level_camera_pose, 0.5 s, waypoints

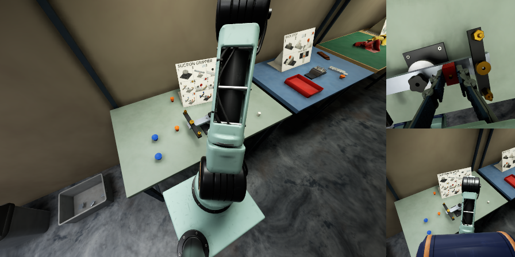R 174 606 566, 0 100 1, 89 0 46, 27. Base. Head -27 55. Camera 719, 0 82 57, 100 0 0
R544652392500600501589500546027 B500500500 E500500

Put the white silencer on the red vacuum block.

R544650391500600501589500546040
